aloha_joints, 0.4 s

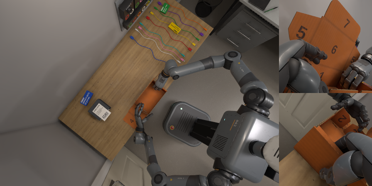R joints 28 52 -46 99 86 -53 -59, 521 -140 848, 11 5 -99, 3 100 6, 3, tips 17 46 121, 25 67 124, 6 64 124, -14 62 120. L joints 50 47 -107 75 54 63 72, 521 72 896, -18 -96 -21, -86 26 -43, 96, tips 17 12 122, 29 -103 125, 6 -106 125, -18 -106 121. Torso joints 738. Base. Camera 583 71 2068, 3 -7 -100, -89 -46 0
[0.874, 0.827, -1.873, 1.304, 0.948, 1.094, 1.249, 1.00, 0.017, 0.012, 0.122, 0.029, -0.103, 0.125, 0.006, -0.106, 0.125, -0.018, -0.106, 0.121, 0.494, 0.901, -0.811, 1.733, 1.503, -0.922, -1.033, 0.03, 0.017, 0.046, 0.121, 0.025, 0.067, 0.124, 0.006, 0.064, 0.124, -0.014, 0.062, 0.120, 0.738, 0.000, 0.000, 0.000]

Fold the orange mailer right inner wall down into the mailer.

[0.784, 0.928, -1.786, 1.569, 1.115, 0.962, 0.985, 1.00, 0.017, 0.011, 0.123, 0.029, -0.105, 0.124, 0.006, -0.106, 0.125, -0.018, -0.105, 0.122, 0.551, 0.870, -0.808, 1.637, 1.604, -1.034, -1.226, 0.00, 0.021, 0.072, 0.107, 0.024, 0.051, 0.119, 0.006, 0.055, 0.121, -0.014, 0.059, 0.120, 0.739, 0.000, 0.000, 0.000]
